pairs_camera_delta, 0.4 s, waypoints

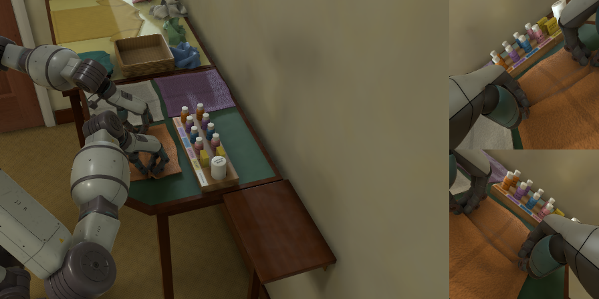R -243 61 1560, -4 73 68, 89 -29 36, 5, tips 22 51 152, 30 72 154, 6 82 153. L -303 -60 1688, -4 74 67, -98 11 -17, 0, tips 23 -56 150, 30 -75 153, 6 -78 153. Base. Camera 1134, 3 -73 -68

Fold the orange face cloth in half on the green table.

R: position x=+0 y=-1 z=-1 rotation rx=-0.1 ry=-0.1 rz=+0.1 grip=-5 thumb thumb_x=+1 thumb_y=+12 thumb_z=-5 index index_x=-1 index_y=-10 index_z=-3 middle middle_x=+0 middle_y=+0 middle_z=+0 | L: position x=-1 y=+0 z=+0 rotation rx=+0.3 ry=+0.1 rz=-0.1 grip=+1 thumb thumb_x=+0 thumb_y=-7 thumb_z=-3 index index_x=-1 index_y=+8 index_z=-2 middle middle_x=+0 middle_y=+5 middle_z=-1 | base forward=+0 left=+0 turn_left=+0.0
